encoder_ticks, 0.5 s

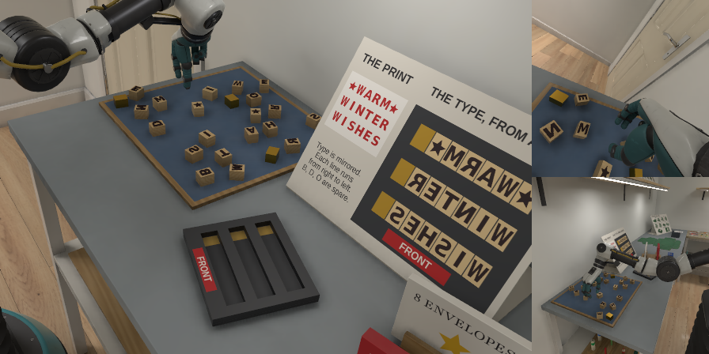R joints 60 -8 50 28 -88 -59, 653 -52 72, 0 0 -100, 37 93 0, 34, tips 15 23 125, 24 72 125, 6 72 125, -10 40 66, -21 39 60. Torso joints 312. Base. Camera 66 -984 635, 54 59 -60, 77 -64 6
2726,1954,2616,2361,1050,1380,34,15,23,125,24,72,125,6,72,125,-10,40,66,-21,39,60,312,0,0,2048

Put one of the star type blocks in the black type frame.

2695,2020,2624,2412,1056,1336,34,15,23,125,24,72,125,6,72,125,-10,40,66,-21,40,59,312,0,0,2048
